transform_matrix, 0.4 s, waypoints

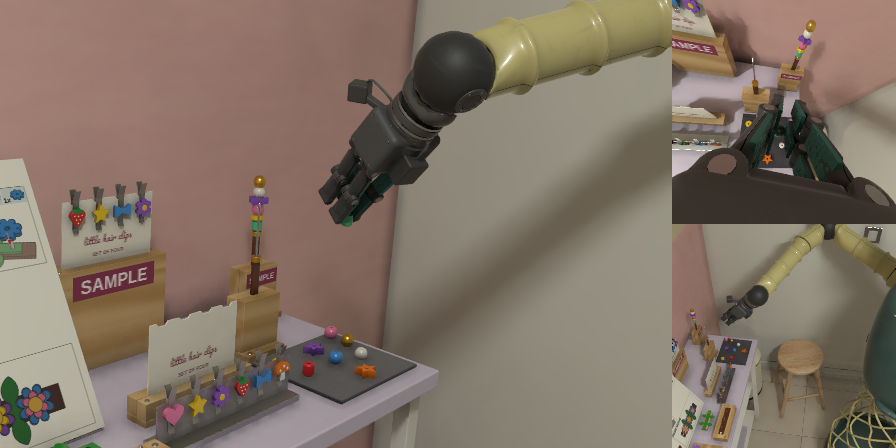R 806 161 222, 65 14 -74, 21 -98 0, 14. Camera -65 674 435, 84 -49 -24, -48 -87 8
matrix: 0.727 0.213 0.653 0.806 0.158 -0.977 0.143 0.161 0.669 -0.001 -0.744 0.222; gripper: 0.014

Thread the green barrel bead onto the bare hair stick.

matrix: 0.725 0.222 0.652 0.865 0.163 -0.975 0.150 0.246 0.669 -0.003 -0.743 0.243; gripper: 0.008
